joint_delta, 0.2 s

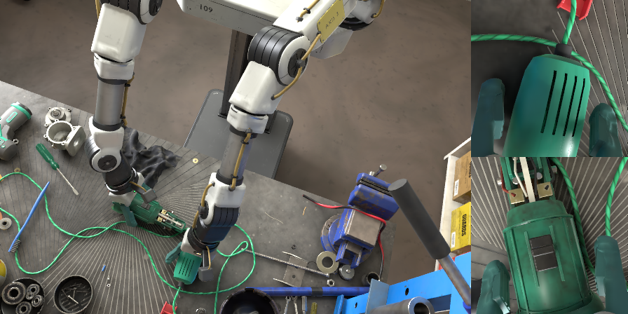R joints 1 78 0 70 48 31 49, 561 -114 33, 16 39 -91, 99 -6 15, 72. L joints -24 91 -25 50 -111 -19 -26, 645 40 29, 47 -16 -87, 4 -98 20, 72. Torso joints 788. Camera 808 106 972, -43 -5 -90, -33 94 10

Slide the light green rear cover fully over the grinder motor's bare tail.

R500501500498500501500460 L498506493493496494511460
